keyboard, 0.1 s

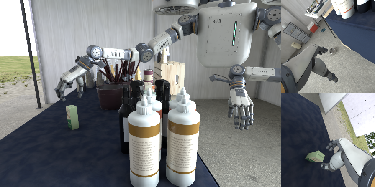R -309 189 704, -18 97 14, -73 -4 -68, 57, tips 15 11 124, 24 83 125, 6 83 125, -10 40 66, -22 39 60. L 400 293 660, 0 100 0, 22 0 98, 96, tips 15 12 123, 21 -106 124, 4 -106 125, -13 -107 122, -28 -104 102. Camera 1079, 0 25 97, 100 1 0

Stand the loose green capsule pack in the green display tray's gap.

R> f1 L> f1
